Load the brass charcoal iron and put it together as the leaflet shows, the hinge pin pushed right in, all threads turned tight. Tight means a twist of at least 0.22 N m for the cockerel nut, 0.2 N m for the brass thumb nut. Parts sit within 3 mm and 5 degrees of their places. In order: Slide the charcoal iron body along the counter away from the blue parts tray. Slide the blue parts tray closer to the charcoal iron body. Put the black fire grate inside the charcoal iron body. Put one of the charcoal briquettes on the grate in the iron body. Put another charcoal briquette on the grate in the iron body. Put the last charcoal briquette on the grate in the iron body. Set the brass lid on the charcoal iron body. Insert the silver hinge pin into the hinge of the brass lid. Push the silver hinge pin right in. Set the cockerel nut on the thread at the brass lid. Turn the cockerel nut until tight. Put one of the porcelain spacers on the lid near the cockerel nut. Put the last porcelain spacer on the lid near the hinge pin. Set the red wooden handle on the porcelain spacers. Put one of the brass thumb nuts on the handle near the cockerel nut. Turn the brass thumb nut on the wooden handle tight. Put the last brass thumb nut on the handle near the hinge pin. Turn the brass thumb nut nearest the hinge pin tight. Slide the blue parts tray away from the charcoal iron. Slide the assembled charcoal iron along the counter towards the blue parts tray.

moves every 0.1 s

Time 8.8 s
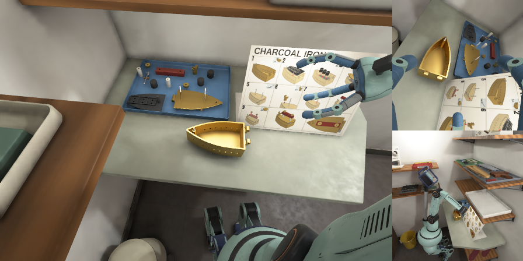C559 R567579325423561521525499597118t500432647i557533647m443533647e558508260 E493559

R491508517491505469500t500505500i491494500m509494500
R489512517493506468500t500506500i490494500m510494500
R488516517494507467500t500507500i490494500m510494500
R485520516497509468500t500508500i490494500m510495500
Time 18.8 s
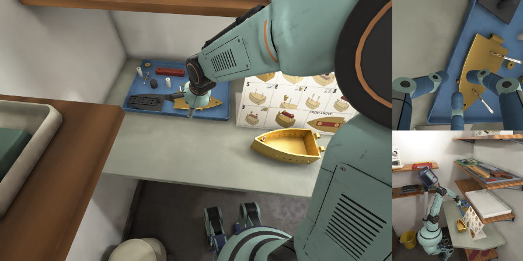C559 R493627353485595529523474594030t500477647i520511647m480511647e539514274 E493559

R450519513490493501500
R458520511490493501500
R472516508493494501500
R484511505495496500500
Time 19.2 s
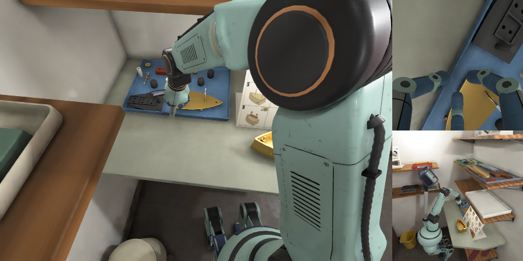C559 R477635357483597515514487598030t500477647i520511647m480511647e528524287 E493559

R493506501
hold
hold
hold
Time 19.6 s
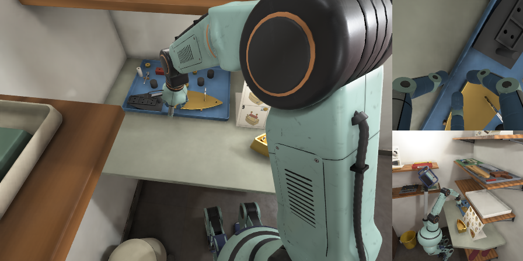C559 R476636357483598514513488598030t500477647i520511647m480511647e527526289 E493559

hold
R500508501
R500516501
R500519501
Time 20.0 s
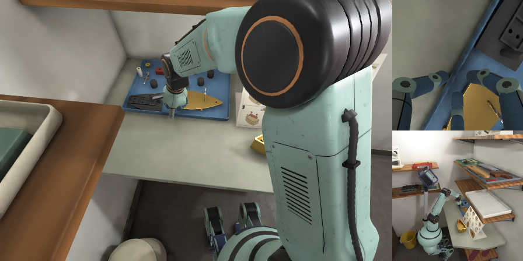C559 R476640357483598514513488598030t500477647i520511647m480511647e526527290 E493559

R501517500
R501509500
R500503499
hold
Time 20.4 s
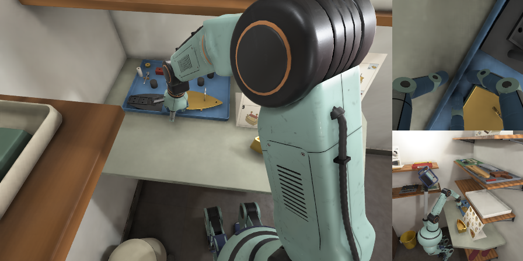C559 R476644357483598514514488598030t500477647i520511647m480511647e525529292 E493559

R500500500t500505500i495498500m505498500
hold
Rt500505500i495497500m505498500
Rt500505500i495497500m505497500
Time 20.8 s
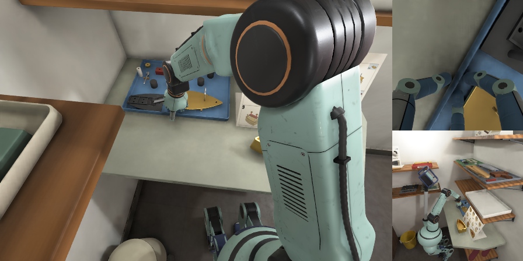C559 R476644357483598514513488598020t500482647i516509647m485509647e525529292 E493559

Rt500505500i495497500m504497500
Rt500505500i495497500m505497500
Rt500505500i495497500m505497500
Rt500501500i498499499m501499499
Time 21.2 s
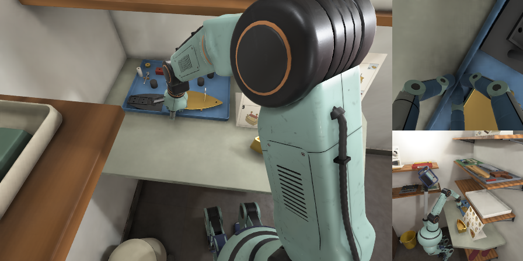C559 R476644357483598514513488598008t500488647i510506647m490506647e525529292 E493559

Rt500506498i492495496m508496496
Rt500510495i486492491m513493492
Rt500513494i484491490m515491491
Rt500512493
Rt500511494i489492493m510492494
Rt500510495i490492493m509493494
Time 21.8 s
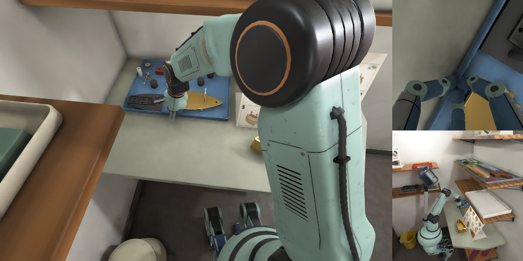C559 R476644357483598514513488598001t500490646i506504645m494504645e525529292 E493559

Rt500509495
R500500496i491493494m508493495
R499500489m507493495
R497500480t500508496i492492494
R497500472i492490494m507490494
